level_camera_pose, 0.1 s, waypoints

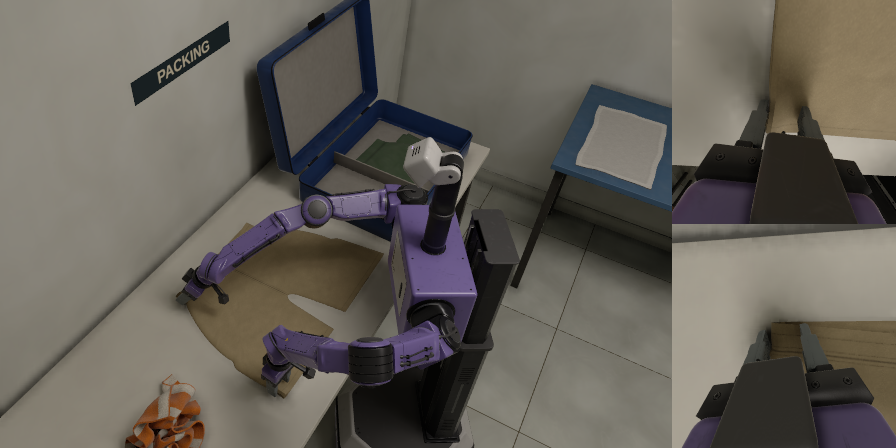R -387 1515 1197, -52 83 19, 34 0 94, 45. L -80 1521 895, -4 100 3, 57 -1 82, 45. Base. Camera 1535, 4 70 71, 100 -5 0
R403879549448583519534500594045 L480880474496600503557499582045 B500500500

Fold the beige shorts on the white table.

R403880549448584518534501594045 L480881474496600502557500582045 B500500501
